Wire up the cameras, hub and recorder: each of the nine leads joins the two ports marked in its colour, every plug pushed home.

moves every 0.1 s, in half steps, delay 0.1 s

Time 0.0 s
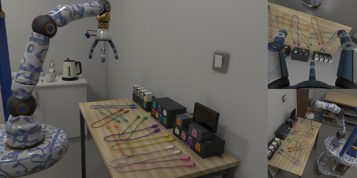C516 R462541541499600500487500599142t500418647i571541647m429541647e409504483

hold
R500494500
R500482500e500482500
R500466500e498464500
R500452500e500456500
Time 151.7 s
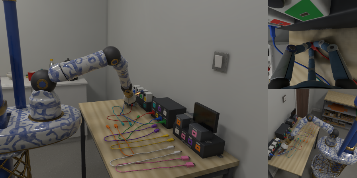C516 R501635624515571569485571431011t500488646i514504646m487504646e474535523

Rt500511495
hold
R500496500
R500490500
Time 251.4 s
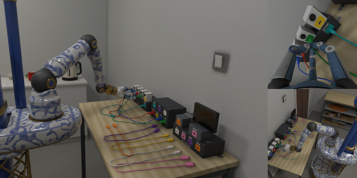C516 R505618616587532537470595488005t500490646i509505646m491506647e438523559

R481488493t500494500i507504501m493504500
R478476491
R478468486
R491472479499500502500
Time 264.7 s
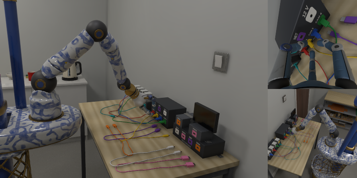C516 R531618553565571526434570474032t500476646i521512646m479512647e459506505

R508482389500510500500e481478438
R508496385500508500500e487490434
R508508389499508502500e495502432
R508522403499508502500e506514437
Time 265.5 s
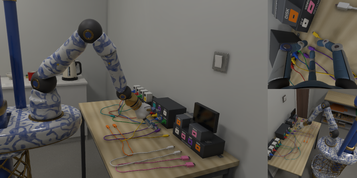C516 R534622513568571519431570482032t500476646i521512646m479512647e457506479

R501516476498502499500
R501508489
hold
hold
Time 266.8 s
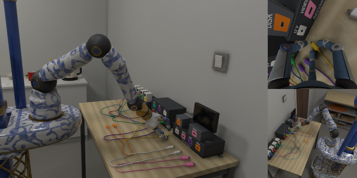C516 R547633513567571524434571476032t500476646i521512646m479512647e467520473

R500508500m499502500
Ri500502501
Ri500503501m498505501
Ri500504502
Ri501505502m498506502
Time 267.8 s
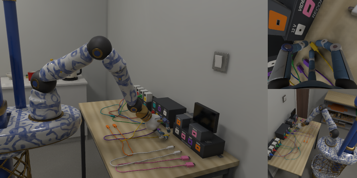C516 R547635513567570524434571476023t500480647i518507646m483507645e468522473

R502508501t500503499i495500499m504501500
R500508500500502500500t500504497i491498496m508499496
Rt500508495i486496492m513497492
Rt500509495i485495491m515496492
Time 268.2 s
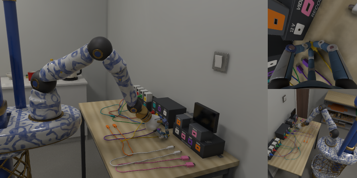C516 R547636513567570524434571476010t500488645i513503645m487502645e468522473

hold
R500498500t500502498
R500492500
R500476500m514498493
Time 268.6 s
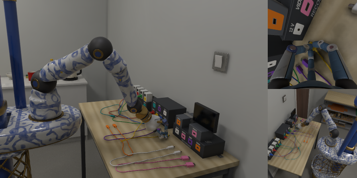C516 R547636513567570524434571477005t500493642i512502644m487501644e468522473

R500464500i486498493
R499464502t500501500
R500470500
R500482500
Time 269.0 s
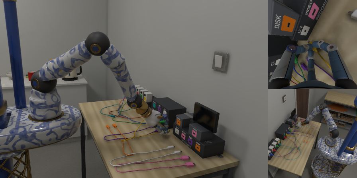C516 R547628513567570523434571476005t500493642i512502644m487501644e465517474

hold
Rm515498493
hold
R498500499i485498493
R488504498e497498501
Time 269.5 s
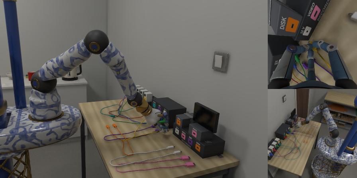C516 R547627513567570524434571476005t500493642i512502644m487501644e464516474

R476510499500498500500e497498496
R474520498m515499493e502508492
R479530498
R488526498i485498492
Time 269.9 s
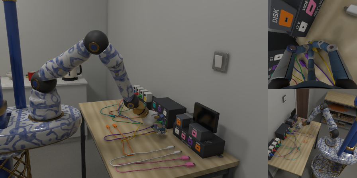C516 R543631513567570524434571476005t500493642i512502645m487502644e464516474

R496514500i489497495m511498495
Rt500501500i496499499m504499499
Rt500499500i501500500m499500500
Rt500498500i501501500m499501500
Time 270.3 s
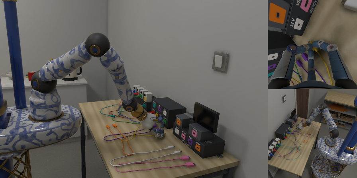C516 R542633513567570524434571476006t500493642i513502645m487502645e465519473

Rt500497500i501501499m499501499
Rt500497500i502502499m498502499
Rt500493501i505504500m495504500
Rt500489503i507507502m493508502
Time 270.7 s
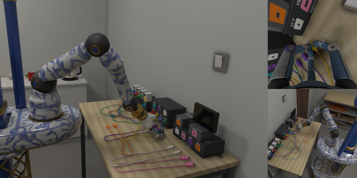C516 R542633513567570524434571476011t500490642i515503644m485503644e465519473

Rt500489503i505507502m495507502
Rt500491503i503506502m497506502
hold
Rt500497501
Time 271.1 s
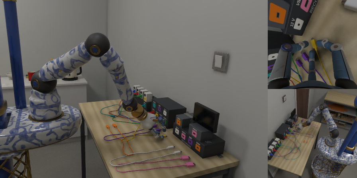C516 R541633513567570524434571476029t500478646i520510646m479510646e465519473

R500498500i501501500
R500496500
R500496500m500501500
R500492500
R500486500
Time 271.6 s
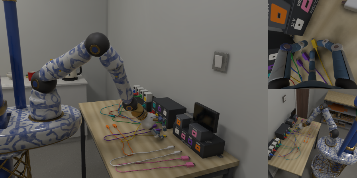C516 R542633513567570524434571476032t500476646i521512647m479512646e465518473

R498480499
R500478500
R500486500
hold
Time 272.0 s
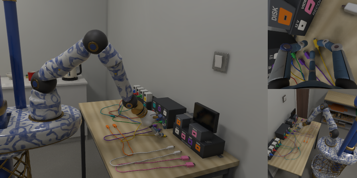C516 R541629513567570524434571476032t500476646i521512647m479512646e463515473

hold
R497490510
R492478523501498498500
R487464543502498496500
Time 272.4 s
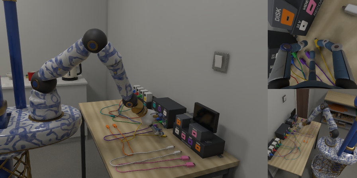C516 R541628514567570524434571476032t500476646i521512647m479512646e462514474

R481450558503498495500
R474450579504498493500
R470460592502498492500e486468565
R469478603503498490500e499482572
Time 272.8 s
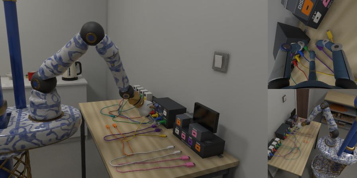C516 R537618526569567527437574476032t500476646i521512647m479512646e459507481

R467494607505496491500e510500568
R471510591504496493500
R476518576502498492500
R482524561502498492500
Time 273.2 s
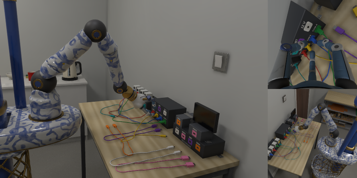C516 R530616548572562530442578477032t500476646i521512647m479512646e460506496

R489528546504498493500
R498528530506498489500
R505526521505498487500
R510524512506500485500
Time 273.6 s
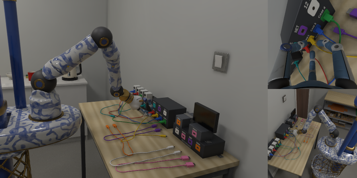C516 R527622558576557532448582478032t500476646i521512647m479512646e466514502

R511522506507500486500
R510516503506498489500
R505510503503498495500
R502504501502500496500
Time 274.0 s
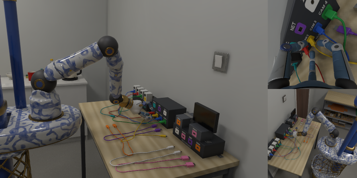C516 R530626560581548534456588482032t500476646i521512647m479512646e472523502

hold
hold
hold
R507504504
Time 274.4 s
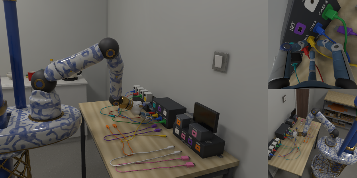C516 R530627560582546535457589482032t500476646i521512647m479512646e473524502

R514510507497500501500
R519510510
R518508509t500502500i497499500m502499500
R513504505t500504500i495498500m504498500
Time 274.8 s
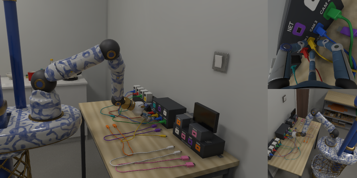C516 R533629562581547534457588481032t500476646i521512647m479512646e474526503

R510502503t500504500
Rt500504500i495497500m504498500
R502500501t500504500i495497500m504498500
Rt500504500i495497500m504498500
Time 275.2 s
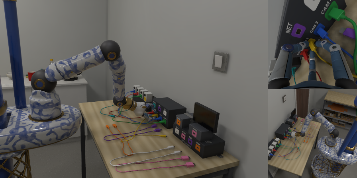C516 R535629563581547534457588481022t500481646i516509647m483510646e474527504

Rt500504500i499499499m504497500
Rt500504500i500500499m499500500
R502498501t500504500
Rt500504500
